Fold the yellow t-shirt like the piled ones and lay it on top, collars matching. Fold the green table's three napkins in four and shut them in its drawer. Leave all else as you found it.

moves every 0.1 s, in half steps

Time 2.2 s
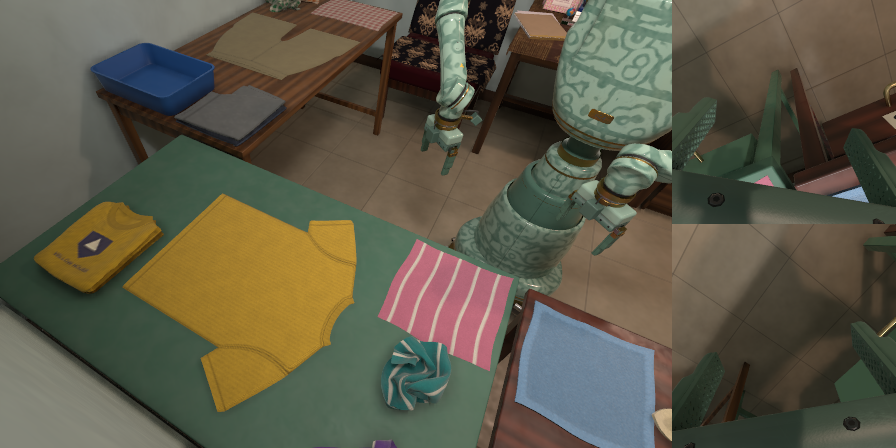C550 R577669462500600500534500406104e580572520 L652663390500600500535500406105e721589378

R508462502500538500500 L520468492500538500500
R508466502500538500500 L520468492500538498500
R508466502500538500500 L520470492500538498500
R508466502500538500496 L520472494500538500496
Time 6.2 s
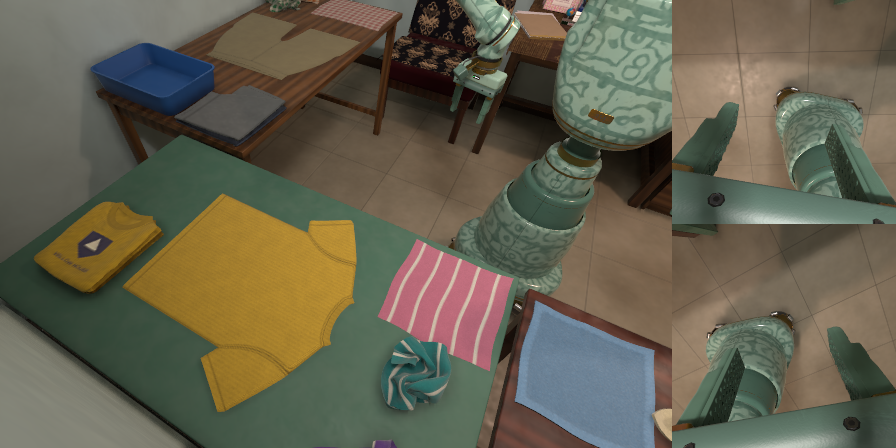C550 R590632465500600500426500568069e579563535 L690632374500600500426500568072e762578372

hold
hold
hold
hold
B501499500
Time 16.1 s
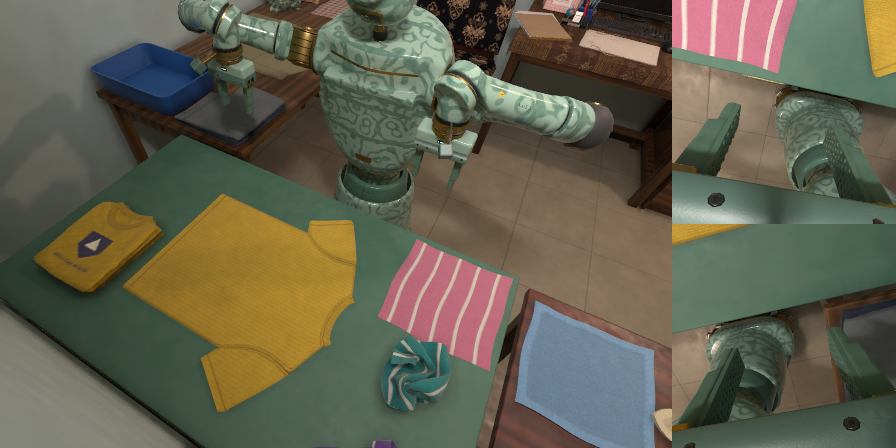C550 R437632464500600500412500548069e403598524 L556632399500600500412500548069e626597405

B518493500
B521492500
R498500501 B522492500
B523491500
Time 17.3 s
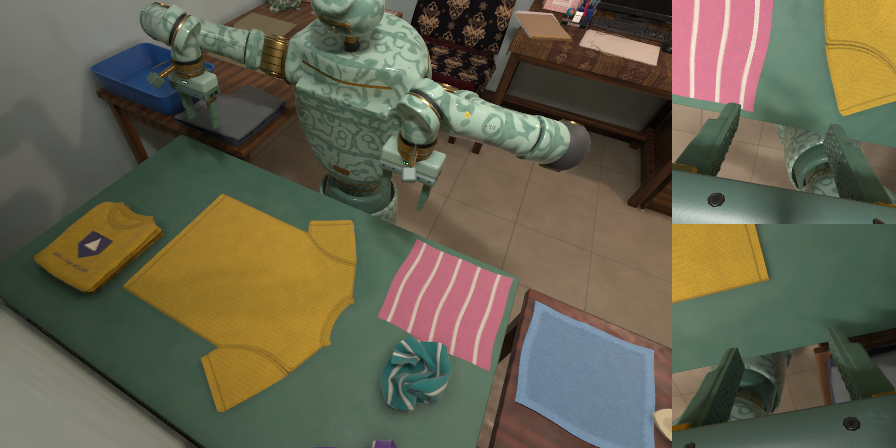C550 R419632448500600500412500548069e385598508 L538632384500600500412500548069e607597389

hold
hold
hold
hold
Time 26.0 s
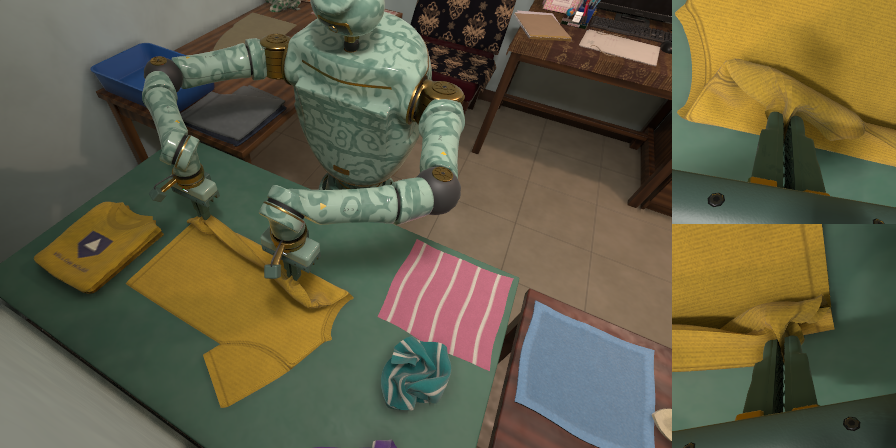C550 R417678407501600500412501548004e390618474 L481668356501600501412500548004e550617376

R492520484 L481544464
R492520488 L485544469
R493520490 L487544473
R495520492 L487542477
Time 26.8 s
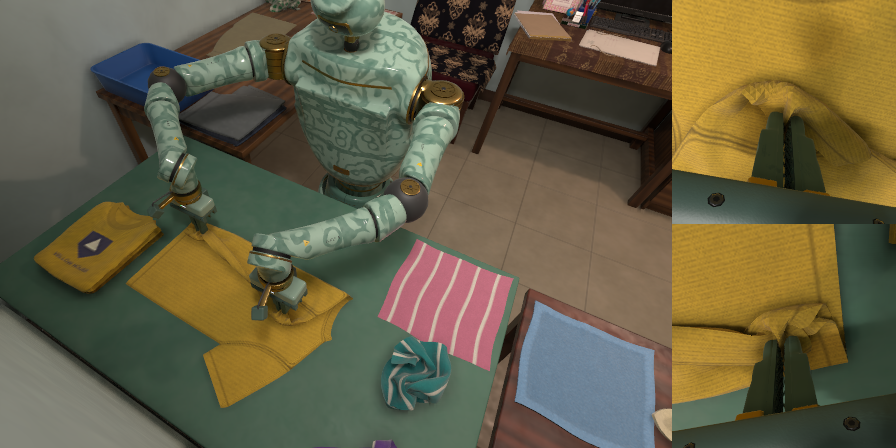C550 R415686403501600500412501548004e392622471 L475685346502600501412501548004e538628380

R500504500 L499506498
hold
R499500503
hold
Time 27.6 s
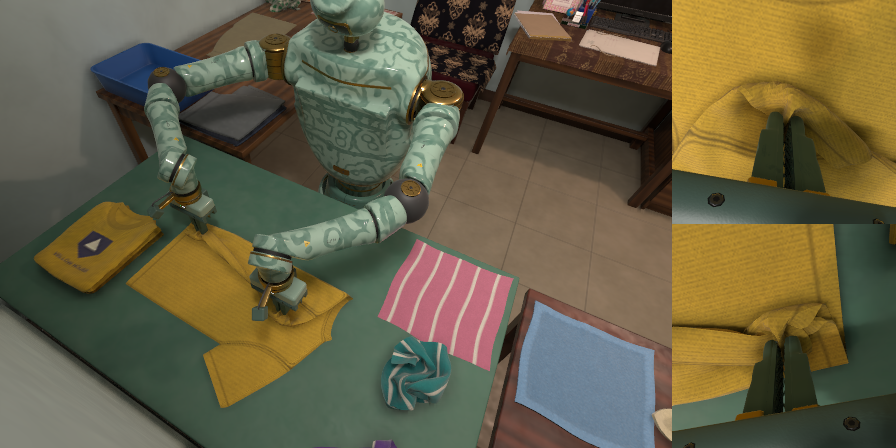C550 R415686403501600500412501548004e392622471 L475684346500600500412500548004e539628379

R504476509 L512456518
R505476511 L513452523e527470490
R506476513 L514452529e531466489
R510474515 L518450534
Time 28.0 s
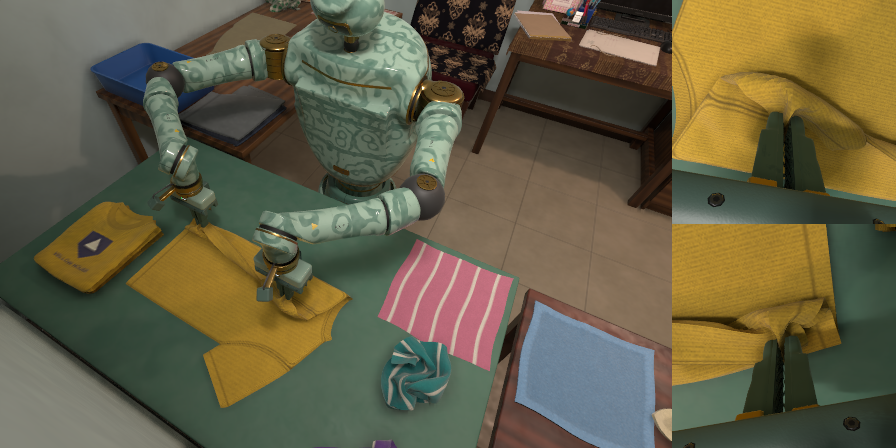C550 R416681405500600500412500548004e391620472 L478675351500600499412500548004e545622377

R510474519 L522450541
R512476521 L526452547
R514478524 L528456553
R515478526 L531458558
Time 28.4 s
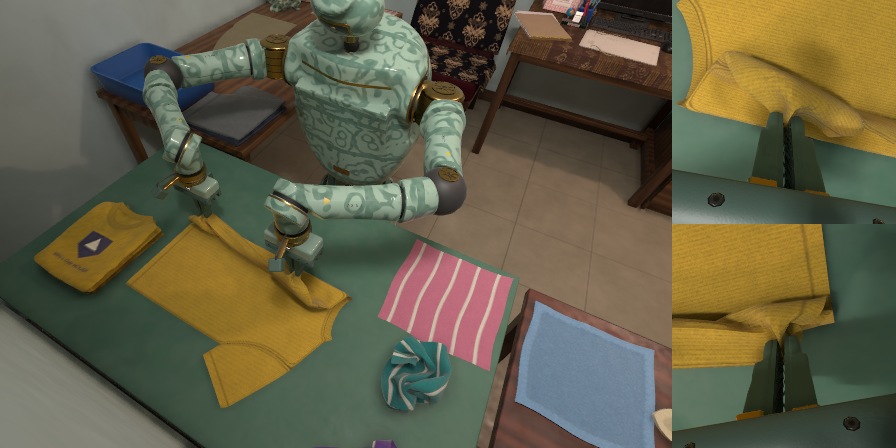C550 R419676410500600500412500548004e390617475 L483665361500600499412500548004e554616375

R514482529 L535464563
R515486531 L535472568
R515490531 L537482571
R516494532 L538490573501500502500
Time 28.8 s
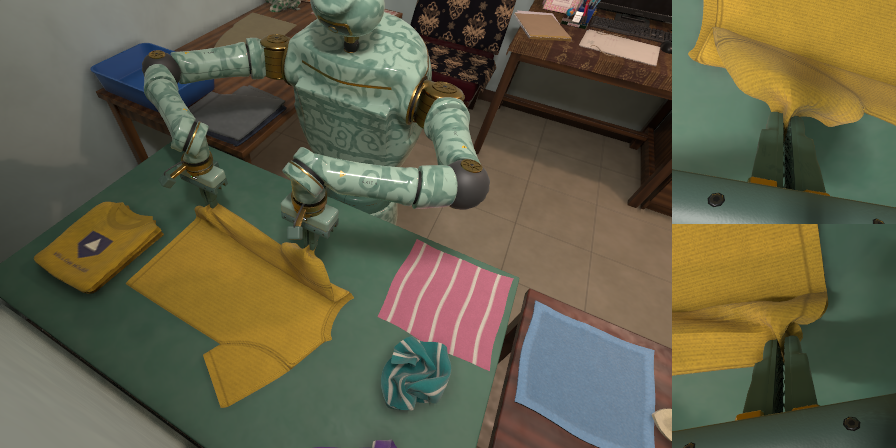C550 R422674416500600500412500548004e388616479 L491660375500600499412500548004e562611374

R516498532 L540498575
R518504531 L540506575
R518510531 L538516573
R516512532 L536524570
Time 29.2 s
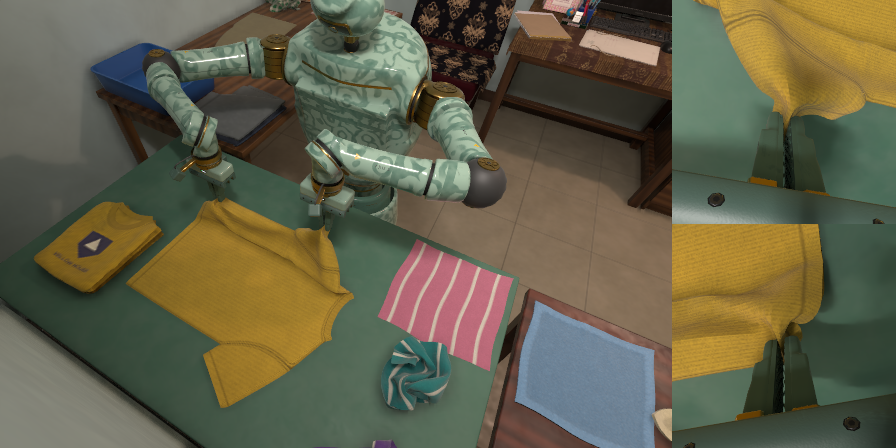C550 R425675423500600500412500548004e387617482 L499662390499600499412500548004e570609374

R515516531 L534534566
R515518526 L533540562
R514522524 L529544555
R513524523 L526546550
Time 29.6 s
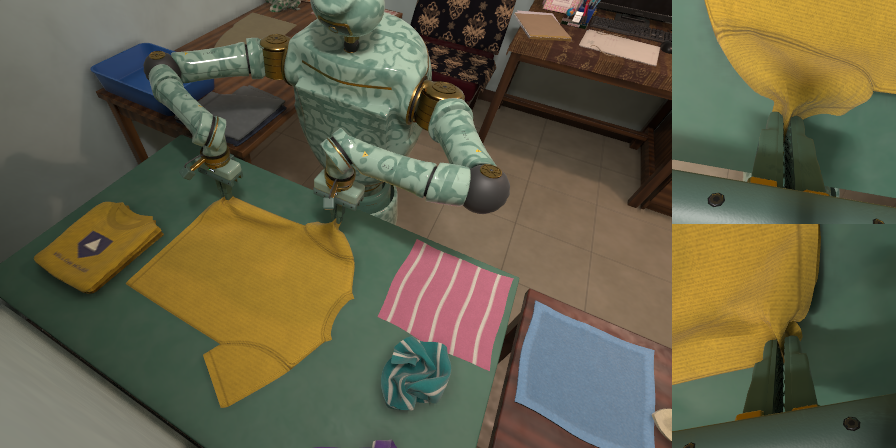C550 R428680428500600500412500548004e386619485 L506671402499600499412500548004e573613374

R510524519 L523548542
R508524516 L520548537
R508524516 L518548531
R506522513 L513546527
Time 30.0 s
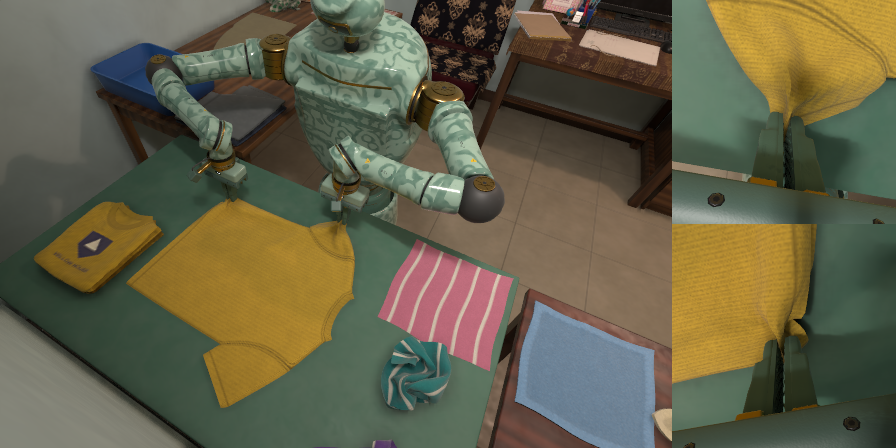C550 R430685431500600500412500548004e385622486 L510681410499600500412500548004e573620374

R505520511 L512544521
R504520507 L508538516
R502514503 L507526510
R501508502500500500510 L503514505500500500510
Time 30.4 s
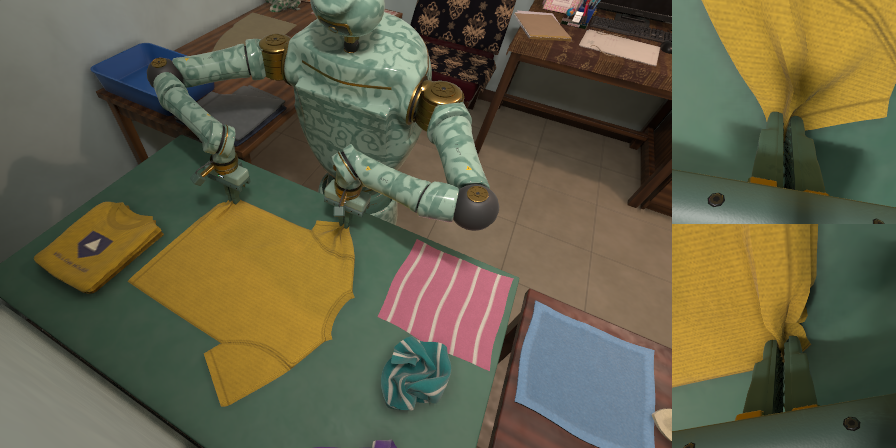C550 R431688433500600500412500548007e385624487 L511689412499600500412500548009e572626374

R496504505 L501506502
R493504507500500500510 L500502500500500500510
R490504507
R488504508502500499510 L500502500500500500511
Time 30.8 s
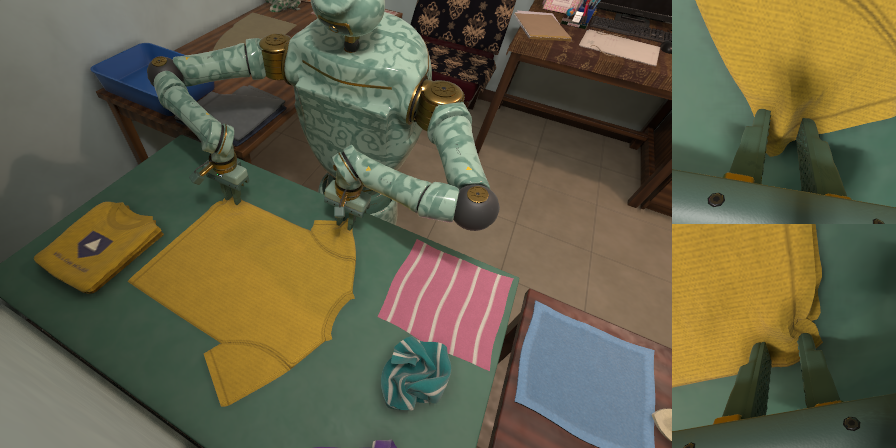C550 R429688433499600500412500547032e385624488 L511689413499600500412499548034e573626374

R488504508
R488504508500500500511 L500502500500500500510
R488504508
R488504508
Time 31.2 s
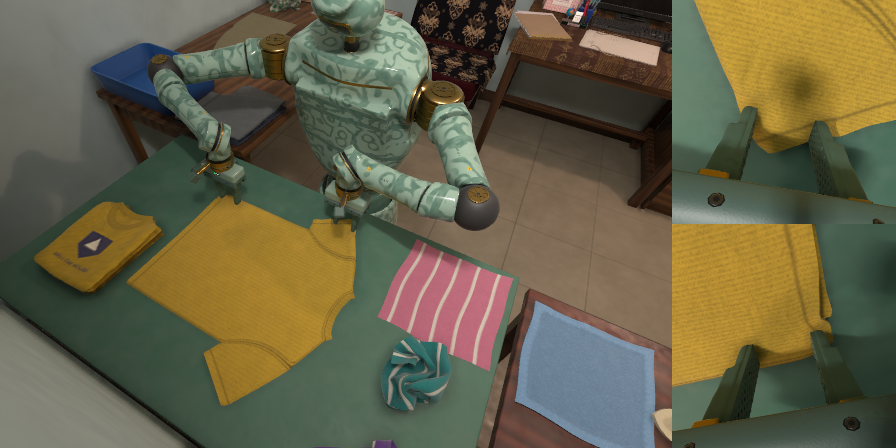C550 R427688435499600500412499547043e384624491 L511689413499600500412499548044e573626374

hold
hold
hold
R498492501502506499500 L500490500501496497500
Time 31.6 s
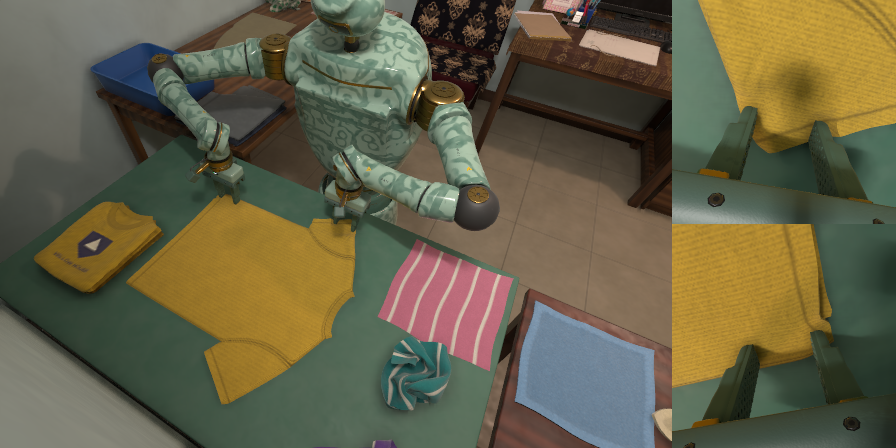C550 R426688435499600500412499548043e384624492 L511689413499600500412499548044e573626374

R498480501502512499497 L500478500501490497497
R498476501499522498500e501486502 L498476501500478500500
R501478502499532498500 L501478502498468501500
R500484500500536500500 L501484502500464500500
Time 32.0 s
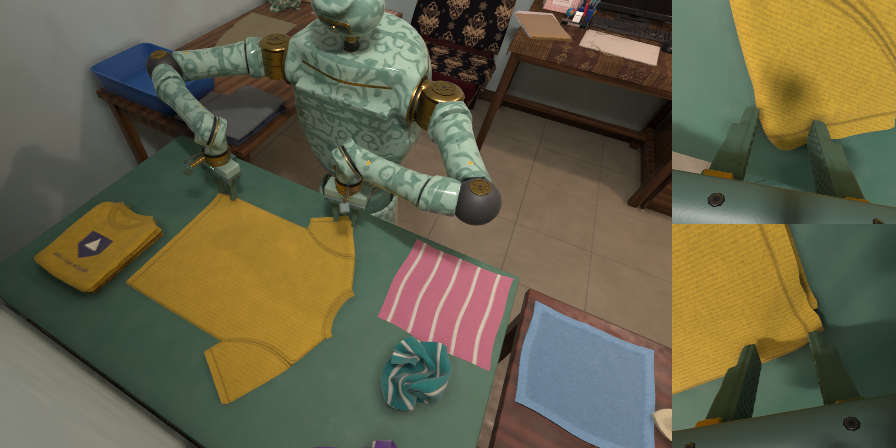C550 R426684435500600500422500563040e384622493 L511684413500600499405500531041e572622374

R498488501500538500497 L501488502500462500497
R498490501500538500500 L503490501500462500500
R499490503500538500500 L504490502500462500500
R498492501500538500500 L501492502500462500500
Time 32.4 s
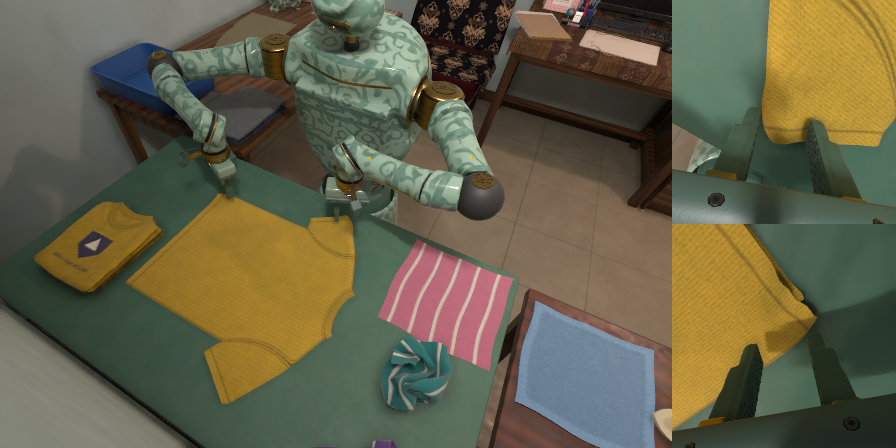C550 R426682435500600500443500582037e384622493 L512682413500600500400500503038e572618374

R498494501500538500496 L501494502500462500495
R498496501500536500500 L501496502500464500500
R498498501500536500500 L504498502500464500500
R498498501500538500500 L504498502500462500500
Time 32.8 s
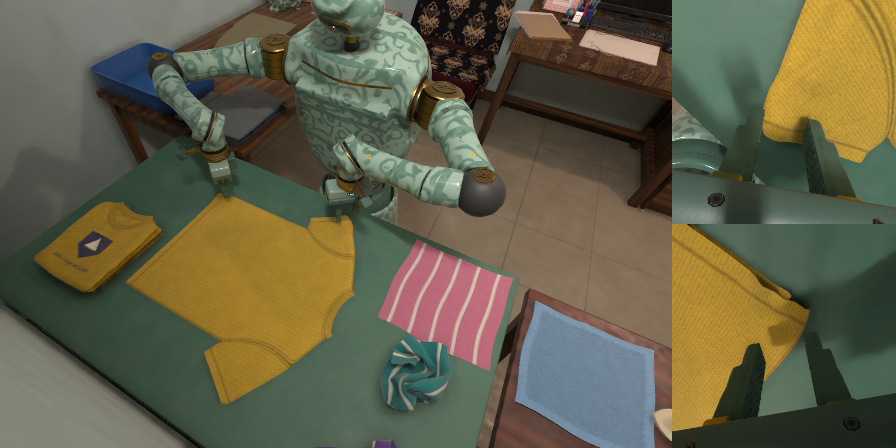C550 R425682435500600500467500595033e383624493 L512682413500600500403500476033e572615374

R498500501500538500495 L503498501500462500496
R500500500500538500500 L502500503500462500500
R498502501500536500500 L502500503500462500500
R498502501500536500500 L501500502500464500500
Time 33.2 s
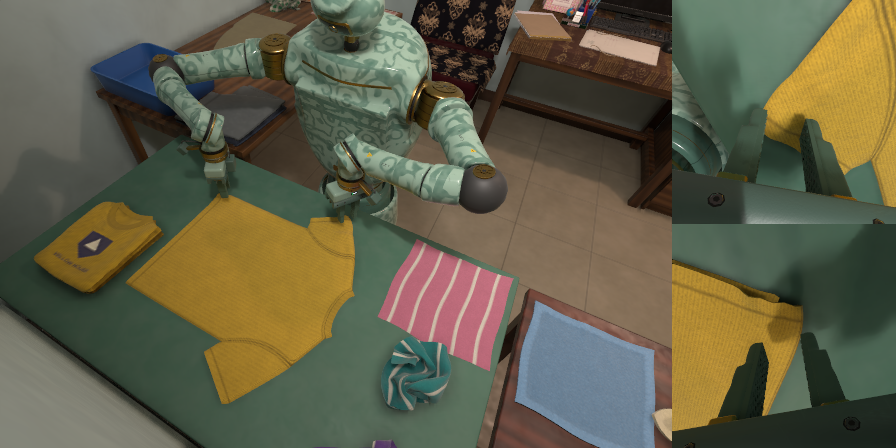C550 R425682435500600500494500600028e384625494 L512682413500600500413500450029e572613374

R498502501500538500500 L503502501500464500500
R501502502500538500500 L503504501500462500500
R501502502500538500500 L503502501500462500500
R498502501500536500500 L501502502500464500500
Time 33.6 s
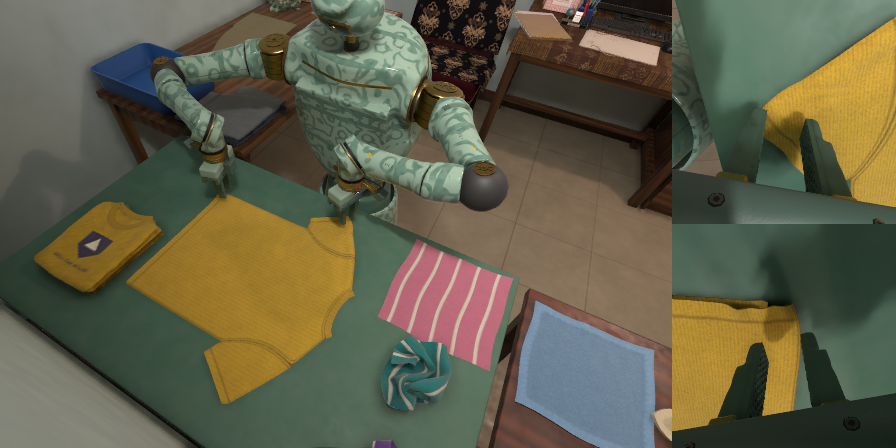C550 R425682435500600500522500597028e384627494 L513682413500600500430500428029e571612374

R498504501500536500500e499502503 L502502503500464500500
R500504500500538500500 L501504502500462500500
R501502502500536500500 L501502502498464501500
R501502502500522500500 L500502500498478501500
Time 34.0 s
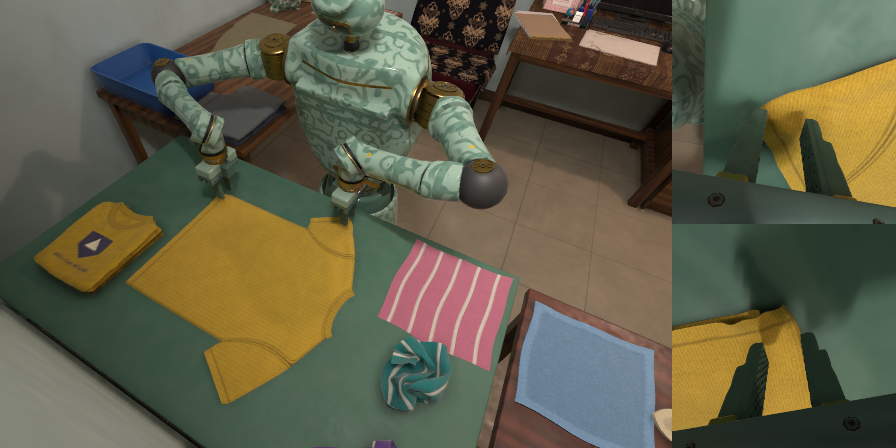C550 R424683436500600500547500589028e384628494 L513683413500600499451500413029e571610374

hold
hold
hold
R503510498 L501512502
R507524496 L502524499
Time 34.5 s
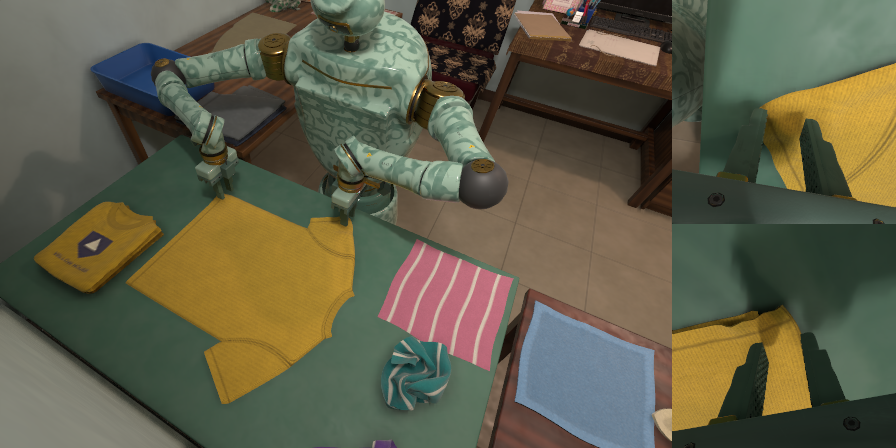C550 R425684435500600500548500588028e384629494 L513684413500600499452499412029e571611374

R505528497 L502528499
R503524501 L500526500
R501514502 L501516502
R500506500500500500491 L501506502500500500490
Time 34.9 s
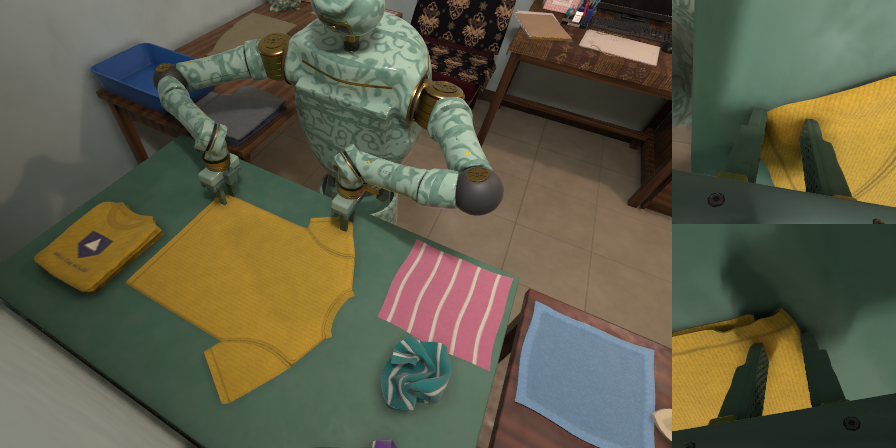C550 R425689435500600500547500588028e384631494 L513689413500600499452499412029e570614374

R499506498500500500490 L499504498500500500490
R498504497500500500490 L498504494500500500496
R498504497 L497504492
R497506495502500499496 L497504492500500500494
